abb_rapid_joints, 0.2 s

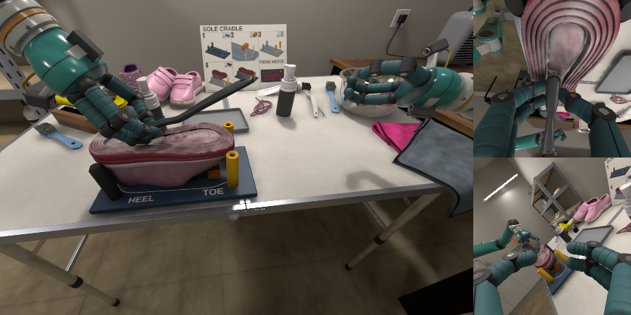R joints 26 58 -22 82 -19 57 -159, 502 -248 182, 38 93 4, 72 -27 -64, 37, tips 0 -28 130, 12 26 131, -12 26 131. L joints 58 57 -43 105 -89 69 49, 456 107 133, -3 -57 -82, 100 1 -4, 10, tips 0 14 145, 12 -12 146, -12 -13 146. Torso joints 446. Base. Head -6 41. Camera 189 -10 294, 75 -8 -66, -10 -99 0
T_ROB_R: MoveAbsJ [26.2,58.3,-21.7,82.3,-18.8,57.3,-158.9], vmax, fine, tool0;
T_ROB_R: g_MoveTo 36.6;
T_ROB_R: Set_thumb [0.0,-27.7,129.6];
T_ROB_R: Set_index [11.5,25.9,130.5];
T_ROB_R: Set_middle [-11.5,26.2,130.7];
T_ROB_L: MoveAbsJ [57.5,56.7,-43.4,104.6,-88.9,68.6,49.0], vmax, fine, tool0;
T_ROB_L: g_MoveTo 10.0;
T_ROB_L: Set_thumb [0.0,14.5,144.6];
T_ROB_L: Set_index [11.5,-12.4,145.7];
T_ROB_L: Set_middle [-11.5,-12.8,145.9];
Set_torso [445.7];
Set_base [0.0,0.0,0.0];
Set_head [-6.0,41.3];

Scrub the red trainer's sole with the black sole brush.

T_ROB_R: MoveAbsJ [26.3,58.3,-21.7,82.1,-18.8,57.5,-158.9], vmax, fine, tool0;
T_ROB_R: g_MoveTo 36.9;
T_ROB_R: Set_thumb [0.0,-27.9,129.4];
T_ROB_R: Set_index [11.5,26.0,130.4];
T_ROB_R: Set_middle [-11.5,26.3,130.6];
T_ROB_L: MoveAbsJ [53.6,60.0,-40.4,103.4,-84.0,67.7,42.3], vmax, fine, tool0;
T_ROB_L: g_MoveTo 0.0;
T_ROB_L: Set_thumb [0.0,-6.8,134.2];
T_ROB_L: Set_index [11.5,3.3,139.4];
T_ROB_L: Set_middle [-11.5,5.4,137.0];
